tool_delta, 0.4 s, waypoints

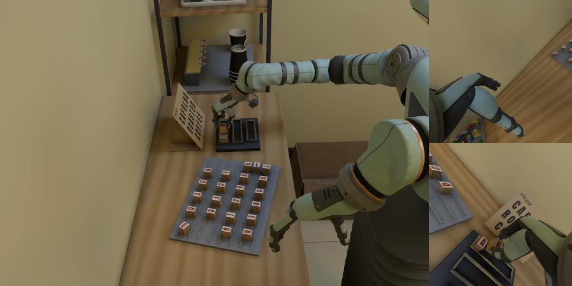R -20 832 1147, -1 100 0, -100 -1 3, 8, tips 13 25 104, 14 53 105, 6 38 53. L 110 512 411, 0 100 0, 100 0 -3, 81, tips 13 10 103, 18 -89 104, 3 -89 105. Base. Camera 903, -4 62 79, 100 6 0

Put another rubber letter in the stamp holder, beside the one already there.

R501500517499499501492t504528487i504473487m500500500 L500500500500500500500 B500500500
